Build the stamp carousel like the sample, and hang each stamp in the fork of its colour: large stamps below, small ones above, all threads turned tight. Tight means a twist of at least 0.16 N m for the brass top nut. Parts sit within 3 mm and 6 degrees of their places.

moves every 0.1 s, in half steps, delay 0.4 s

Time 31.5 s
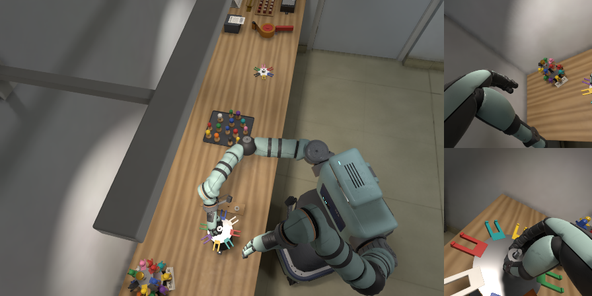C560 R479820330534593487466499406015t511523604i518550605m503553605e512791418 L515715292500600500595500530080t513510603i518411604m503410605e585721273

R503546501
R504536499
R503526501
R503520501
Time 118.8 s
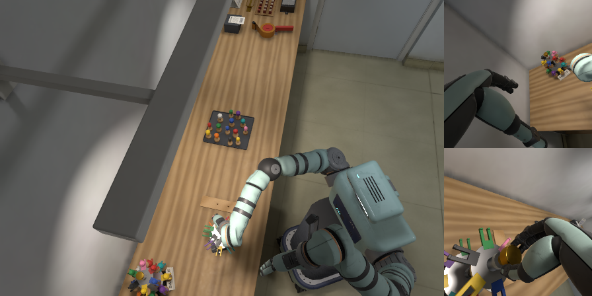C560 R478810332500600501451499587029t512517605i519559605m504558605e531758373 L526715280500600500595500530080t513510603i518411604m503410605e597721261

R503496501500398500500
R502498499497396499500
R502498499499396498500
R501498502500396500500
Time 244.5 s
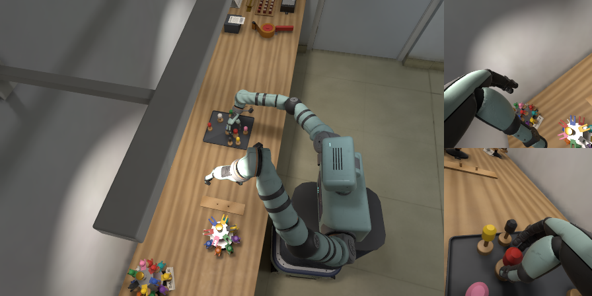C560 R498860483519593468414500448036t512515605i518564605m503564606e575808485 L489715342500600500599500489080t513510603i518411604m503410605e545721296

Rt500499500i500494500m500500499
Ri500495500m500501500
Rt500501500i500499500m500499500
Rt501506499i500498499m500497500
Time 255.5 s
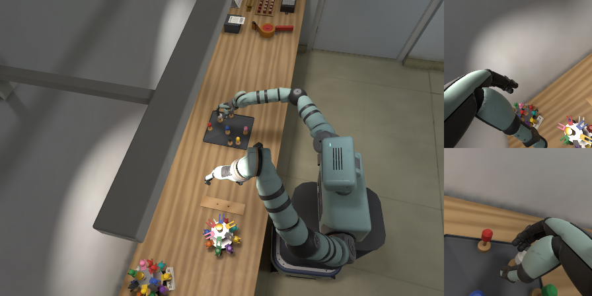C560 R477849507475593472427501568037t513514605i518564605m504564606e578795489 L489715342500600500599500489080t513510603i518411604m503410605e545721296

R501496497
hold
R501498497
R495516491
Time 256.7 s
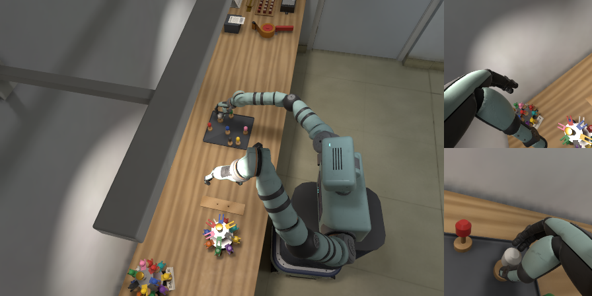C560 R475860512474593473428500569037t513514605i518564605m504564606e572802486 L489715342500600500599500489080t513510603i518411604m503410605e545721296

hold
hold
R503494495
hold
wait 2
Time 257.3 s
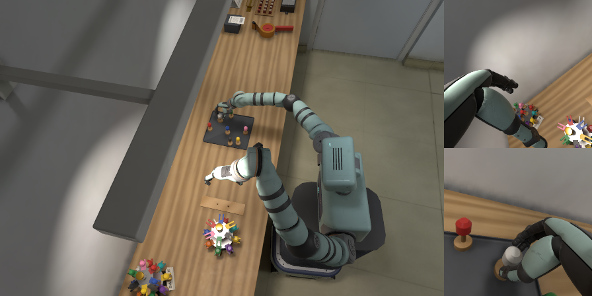C560 R475860512474593473428500569037t513514605i518564605m504564606e572802486 L489715342500600500599500489080t513510603i518411604m503410605e545721296

Rt500507500i500495500m500494500
R501496497500498500500
Rt500507500i500495500m500494500
Rt500506500i500495500m500494500
Rt500505500i500495500m500494500
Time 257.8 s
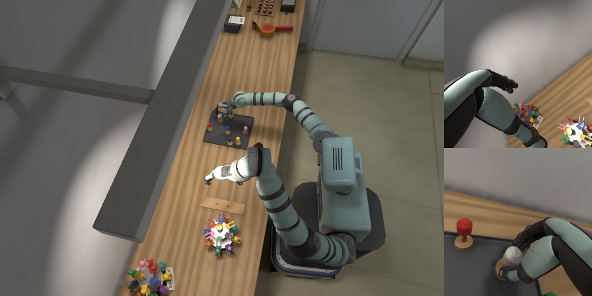C560 R475860512474593473428500569036t513515605i518564605m504564606e572802486 L489715342500600500599500489080t513510603i518411604m503410605e545721296

Rt500500499i500494500m500499499
Rt500504499i500498500m500498499
Rt500509498i500497499m500497499
Rt501512497i499496498m500496499
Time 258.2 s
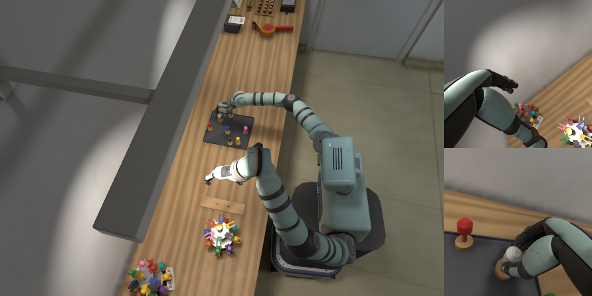C560 R475860512474593473427500568023t513522605i518558605m504558606e572802486 L489715342500600500599500489080t513510603i518411604m503410605e545721296

R503492495t501509498
R501472491t501509498m500495499
R501452478500498500500i500495499m500495498
R498450446500492500500t500509498
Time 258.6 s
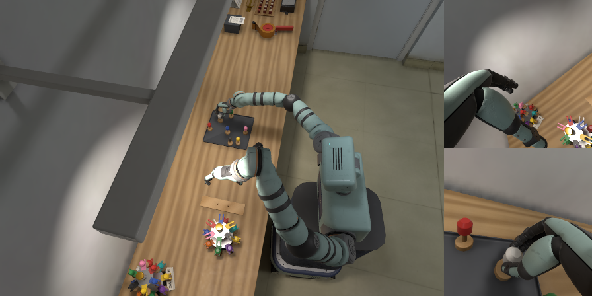C560 R475860512474593473427500569022t513522605i518555606m504556606e572802486 L489715342500600500599500489080t513510603i518411604m503410605e545721296

R495460411500484500500
R494472396500480500500
R495482392498480501500t500511497i500494498
R495486392498478501500t500512497i500493498m500495498
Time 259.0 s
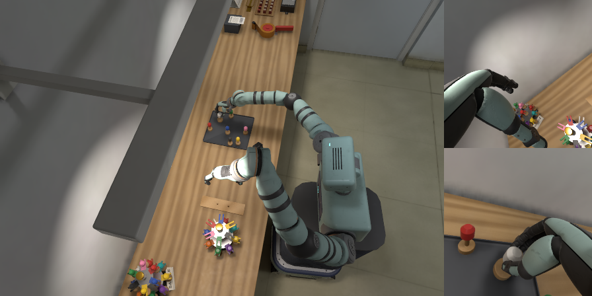C560 R475855510475593473427500568021t513523605i517556605m503556606e574799487 L489715342500600500599500489080t513510603i518411604m503410605e545721296

R493488393500478500500
R492490391500478500500
R494490390498476501500
R495492392498474501500
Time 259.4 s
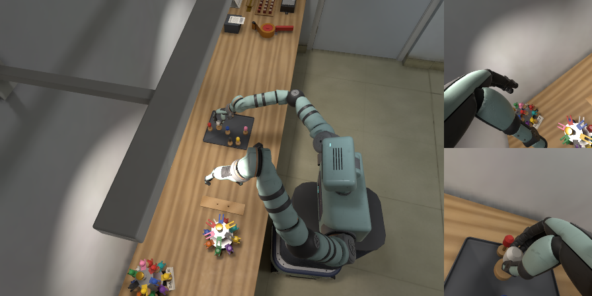C560 R473849489478593470419499558020t513523605i518555605m503556606e576795488 L489715342500600500599500489080t513510603i518411604m503410605e545721296

R493492393500474500500e465508484
R493492393500474500500
R493494393499474498500
R493494393497474499500
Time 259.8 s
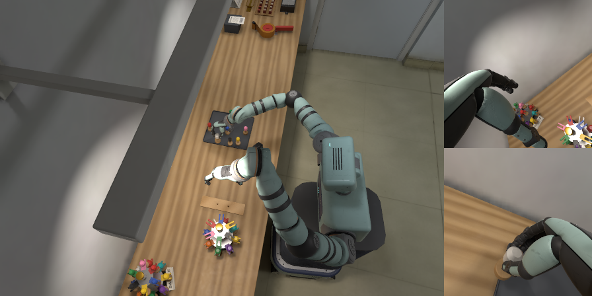C560 R472847463484593466409499541020t513523605i518555605m503556605e571797486 L489715342500600500599500489080t513510603i518411604m503410605e545721296

R495494392498474501500t500511497i499494498
R495494392501476502500t500510498i499495499m501495499
R493494393500476500500t500509498i499496499m501496499
R493496393500474500500
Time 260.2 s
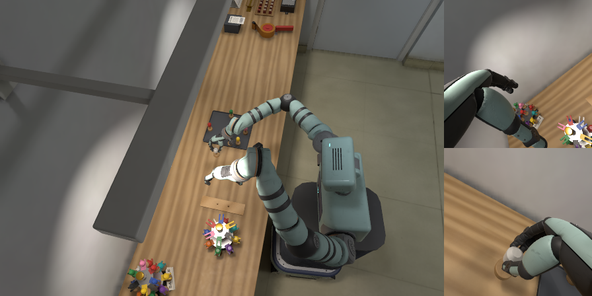C560 R470847442491593464403500525020t513523605i518555605m503556605e565799483 L489715342500600500599500489080t513510603i518411604m503410605e545721296

R495496392500474500500t500510498i500495499
R494494394498476501500
R494496394498476501500
R495496392500478500500
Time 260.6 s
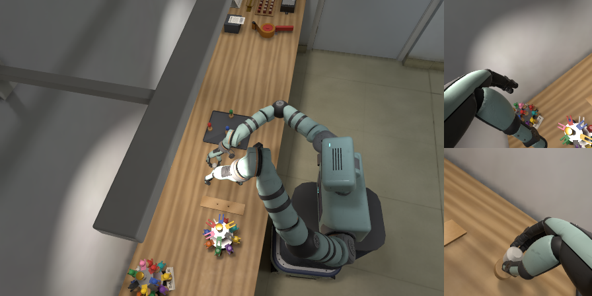C560 R469846419498593463400500506021t513523605i517555605m504556606e555802476 L489715342500600500599500489080t513510603i518411604m503410605e545721296

R495496392500478500500
R496496394501478502500i500494498m500495498
R494496394499480503500t501512497m500494498
R494496396498482501500i499493498
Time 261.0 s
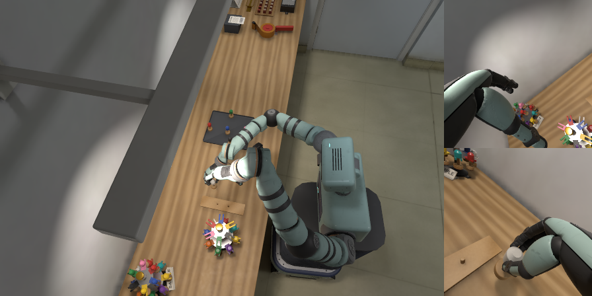C560 R467846395505593463401500487021t512523605i518555605m504556606e544806464 L489715342500600500599500489080t513510603i518411604m503410605e545721296

R494496403500484500500
R496498421501488502500
R500498443501490502500
R502496470t501511497i500495499m500495499
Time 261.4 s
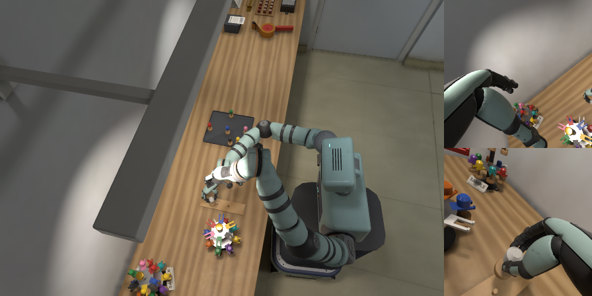C560 R466846371511593464404500470020t512523605i518555605m504556606e534807448 L489715342500600500599500489080t513510603i518411604m503410605e545721296

Rt501509498i500496499m500496499
hold
hold
hold
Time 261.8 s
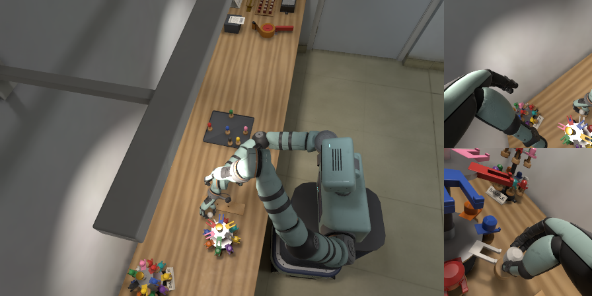C560 R465846353515593466408500460020t513523605i517555605m503556606e529807433 L489715341500600500599500489080t513510603i518411604m503410605e545721296

hold
R503498501
R501498504
hold
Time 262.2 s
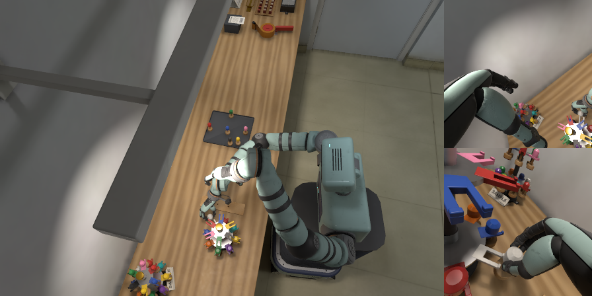C560 R465846353515593466408500460021t513523605i518556605m503556606e529807433 L489715342500600500599500489080t513510603i518411604m503410605e545721296

hold
hold
R509496495503500503500
R515498489506500506500e497490497
R517498482506500504500
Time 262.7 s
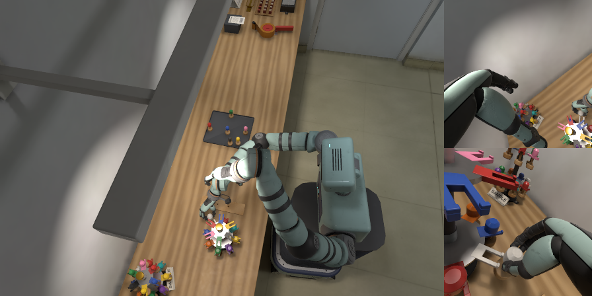C560 R465847353515593466408500460021t513523605i518556605m503556606e529807433 L489715342500600500599500489080t513510603i518411604m503410605e545721296

R516496478
R514496478
R514498480
R514502485
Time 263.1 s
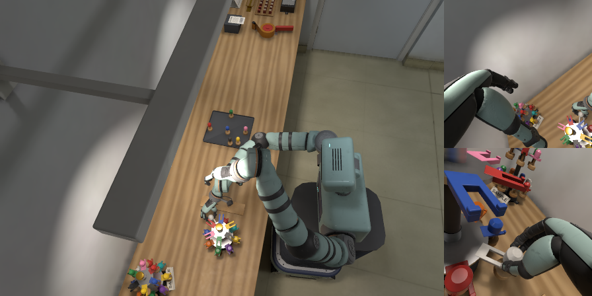C560 R466847352512594469408498460021t513523605i518556605m503556606e529806433 L489715342500600500599500489080t513510603i518411604m503410605e545721296

R509504490
R506504494
R505504496
hold
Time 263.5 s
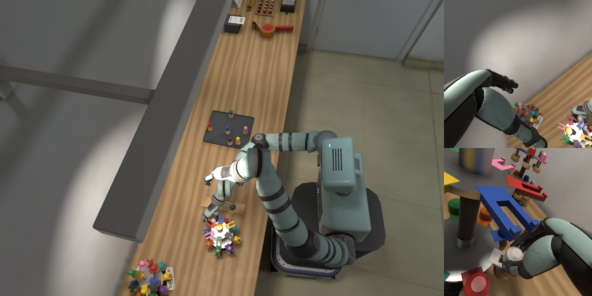C560 R469847347512594469408499460021t513523605i518556605m503556606e528806430 L489715341500600500599500489080t513510603i518411604m503410605e545721296

R503498501t499509498
hold
hold
Rt500507498i500496499
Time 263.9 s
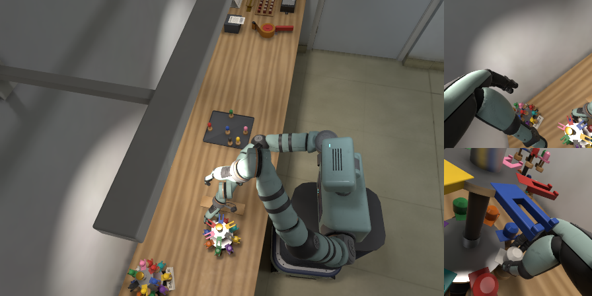C560 R470849346512594469408499460021t513523605i518556605m503556606e528807430 L489715342500600500599500489080t513510603i518411604m503410605e545721296

R503496501500502500500t500502500i500499500m500499500
Rt501500500i500501500m500501500
Rt500499500i500502500m500502500
Rt500499500i500502500m500502500
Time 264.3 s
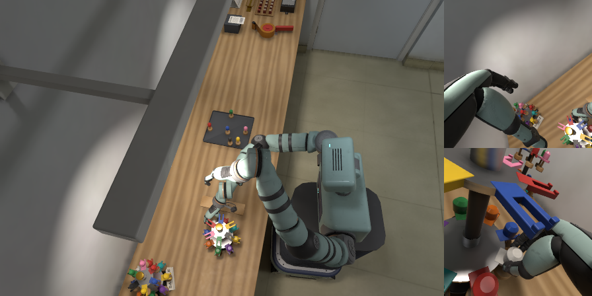C560 R470849346512594469408499460021t512523605i518555605m503556606e528807430 L489715342500600500599500489080t513510603i518411604m503410605e545721296

Rt500498500i500503500m500502500
Rt500495500i500505500m500505500
R501494502t500493500i500506500m500506499
R492486515t500495500
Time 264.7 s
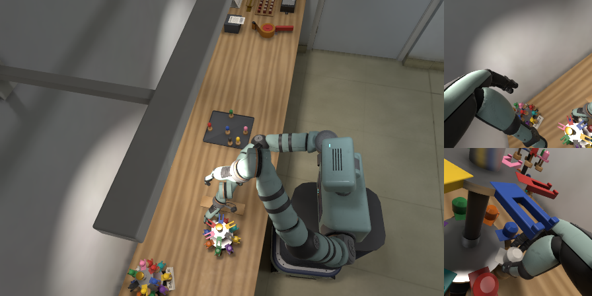C560 R470849346512594469408499461024t512521605i518557605m503558606e528807430 L489715342500600500599500489080t513510603i518411604m503410605e545721296

R484476535m500502499
R484474565500506500500
R484476590500514500500
R489484603500518500500
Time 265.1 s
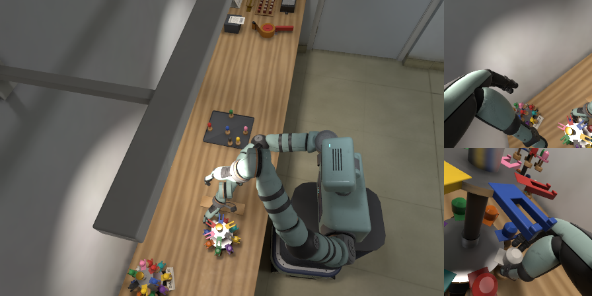C560 R469848347512594469408499461036t512515605i518563605m503564606e528806431 L489715341500600500599500489080t513510603i518411604m503410605e545721296

R494492608502520499500
R497496609502524499500
R496498607500524500500
R498500606500524500500
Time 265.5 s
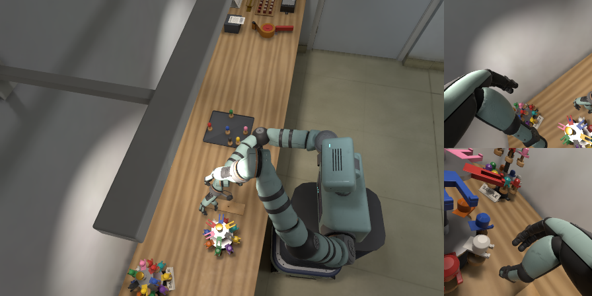C560 R465844362509594468405499468037t512514605i518564605m503564605e530804439 L489715341500600500599500489080t513510603i518411604m503410605e545721296

R498500606502526499500
R498500606502526499500
R500502606501526497500
R501502608501528497500e535486541
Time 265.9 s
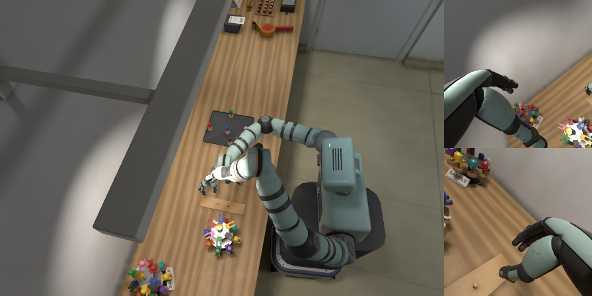C560 R463844386504594467401499485037t512514605i518564605m503565605e537804455 L489715342500600500599500489080t513510603i518411604m503410605e545721296

R500502606502528499500e534484537
R500504606502528499500
R500504606502528499500
R500502606502528499500
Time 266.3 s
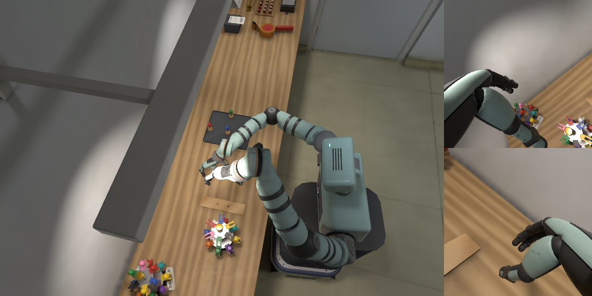C560 R462844413497595468400500508037t512514605i518564605m503565605e548801469 L489715342500600500599500489080t513510603i518411604m503410605e545721296

R502502605502528499500
R502502605502528499500
R502504605502528499500
R501504603503526501500
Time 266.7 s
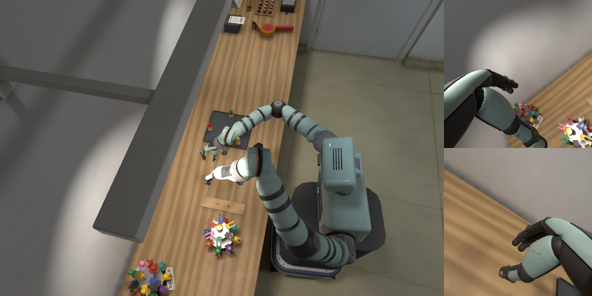C560 R461846437491595470404500529037t512514605i518564605m503565605e555799476 L489715342500600500599500489080t513510603i518411604m503410605e545721296

R502504605503524501500
R500504606502524499500
R499504604502524499500
R501504601502522499500
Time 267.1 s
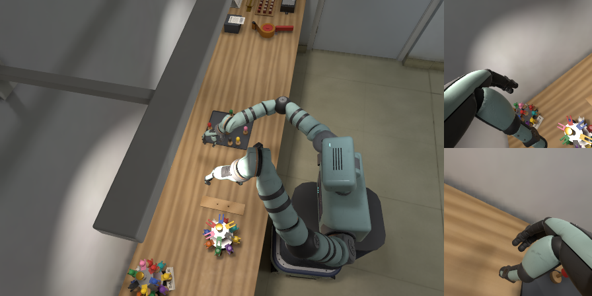C560 R461847458486595472411501546037t512514605i518564605m503565605e559798479 L489715342500600500599500489080t513510603i518411604m503410605e545721296

R503502596502520499500
R503500577503516501500
R502500554503510501500
R501498527
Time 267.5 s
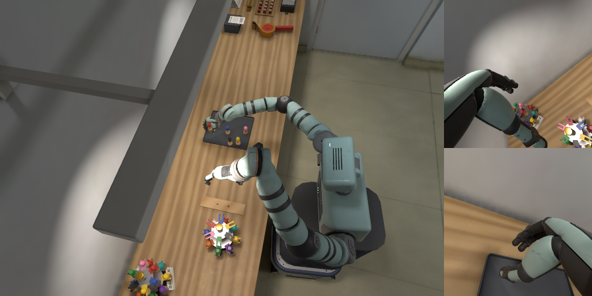C560 R461849482482595476421501561037t512514605i518564605m503565605e562798481 L489715342500600500599500489080t513510603i518411604m503410605e545721296

R500496506502502499500
hold
hold
hold
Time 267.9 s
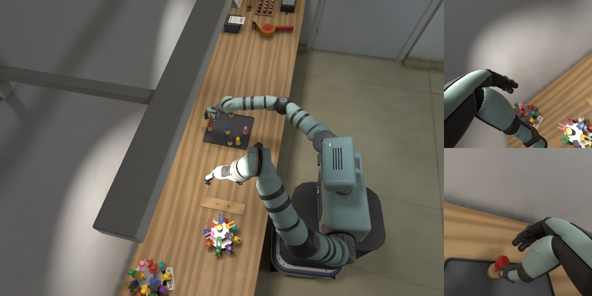C560 R461850498480595478427501569037t512514605i518564605m503565605e560799480 L489715342500600500599500489080t513510603i518411604m503410605e545721296

R503496497
R500506494t501503499i500499500
R496526487t501508499i500496500m500498500e485510488
R496538487t500502500i500498500
R499538492t500502500i500498500m500499500
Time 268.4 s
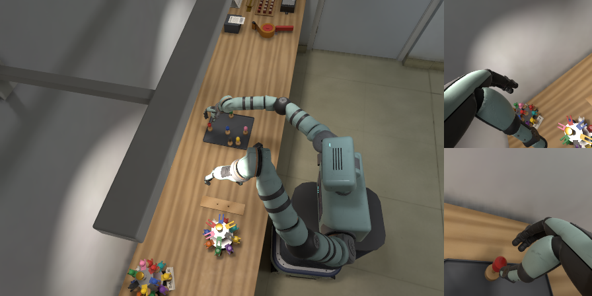C560 R460850498480596479428500569037t512514605i518564605m503565605e560800479 L489715342500600500599500489080t513510603i518411604m503410605e545721296

R501528496t500498500i500500499m500499500
Ri500500499
R504496499i500501500
Rm500499500
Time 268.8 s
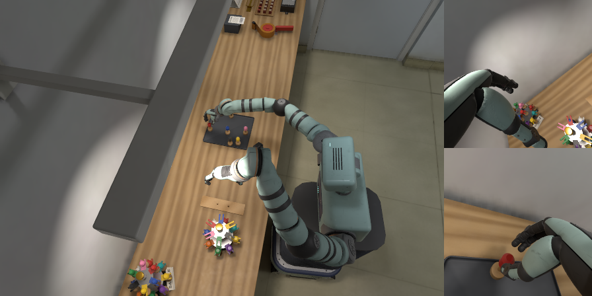C560 R459856497480596479428500569030t513519604i518562605m503563605e558801478 L489715342500600500599500489080t513510603i518411604m503410605e545721296

Ri500500501
hold
hold
R503494495
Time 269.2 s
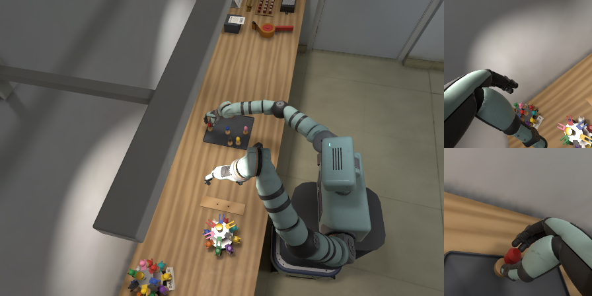C560 R459860496480596479428500569032t513518604i518562605m503562605e557804477 L489715342500600500599500489080t513510603i518411604m503410605e545721296

hold
hold
R503496497
hold
Rt500502500i500496500m500498500
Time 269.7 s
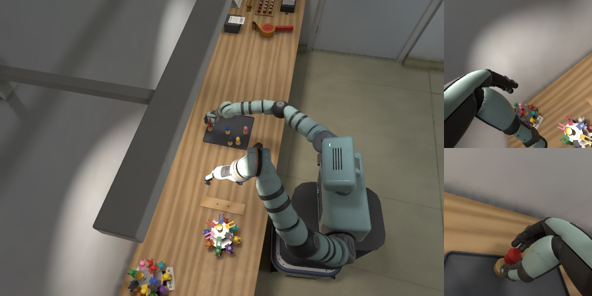C560 R459860496480596479428500569031t513517604i518562606m503562605e558803477 L489715342500600500599500489080t513510603i518411604m503410605e545721296

Rt500505500i500494500m500495500
R501496497503498501500i500493499
Rt500504500i500493499m500495500
Rt500504500i500494500m500495500
R503494497t500504500m500495500
Rt500499500i500501500m500495500
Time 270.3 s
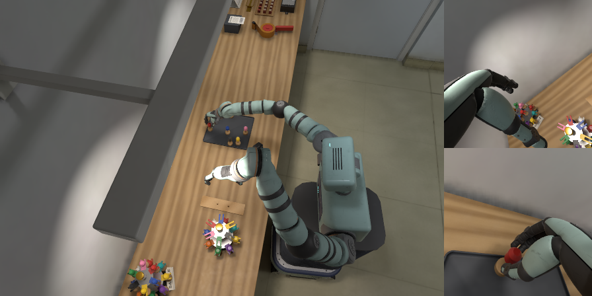C560 R459860496480596479427500569023t513521604i518556605m503558605e558803477 L489715342500600500599500489080t513510603i518411604m503410605e545721296

Rt500501500i500498500m501500500
Rt500506498i500495498m500500499
Rt501510498i500494498m500499499
R503492497t501508498
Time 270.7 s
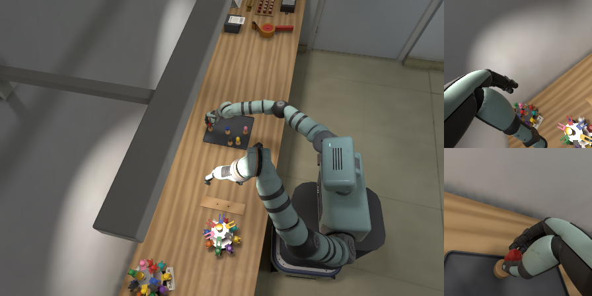C560 R459860496480596479427499568017t513523605i518552606m503553605e558803477 L489715342500600500599500489080t513510603i518411604m503410605e545721296

R503472490500498500500m500497499
R502450480500496500500i499496499
R502444451500488500500
R502448419500480500500
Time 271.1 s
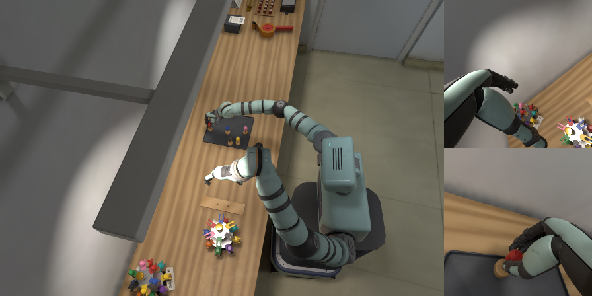C560 R459860496480596479427499568015t513524604i518550605m503554605e558803477 L489715342500600500599500489080t513510603i518411604m503410605e545721296

R503456402499476498500
R503462398499474498500t500508498i500495498
R503468396498472501500t500509498i500494498m501496499
R503470396498470501500t501510497e487490494
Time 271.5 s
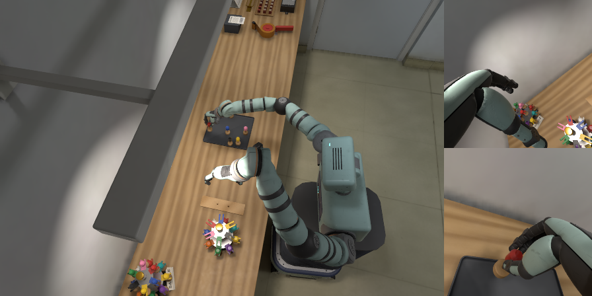C560 R459850489481596478423499564015t513524604i518551605m503553605e560800479 L489715342500600500599500489080t513510603i518411604m503410605e545721296

R503472396499468498500e482490489
R503472396499468498500m500496498
R502472394498468501500
R502472394498468501500
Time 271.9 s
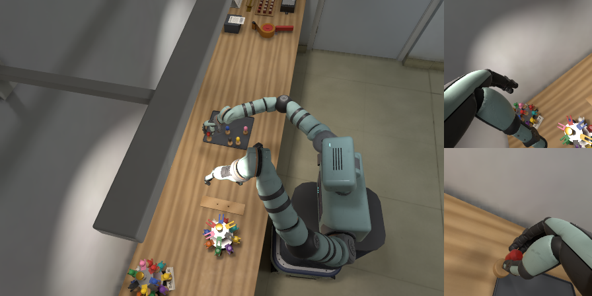C560 R460843466486596475412499547014t513524604i518550605m503553605e560797480 L489715342500600500599500489080t513510603i518411604m503410605e545721296

R503474396500466500500
R501476396500466500500
R501476396500466500500
R502476394499466498500
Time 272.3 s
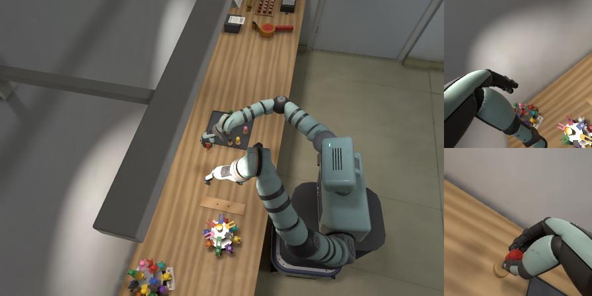C560 R460838444493596472403500525014t513525604i518550605m503553605e557795478 L489715342500600500599500489080t513510603i518411604m503410605e545721296

R502476394499466498500
R503478396498466501500
R503478396498468501500
R503476396500468500500
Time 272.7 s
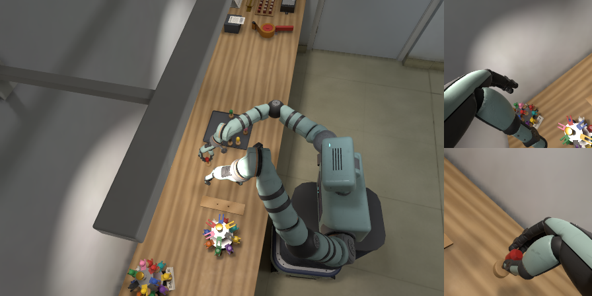C560 R460833418501596472400500496014t513525604i518550605m503553605e547795470 L489715342500600500599500489080t513510603i518411604m503410605e545721296

R503478396500468500500
R503478396500468500500
R503478396500470500500
R503478396498472501500
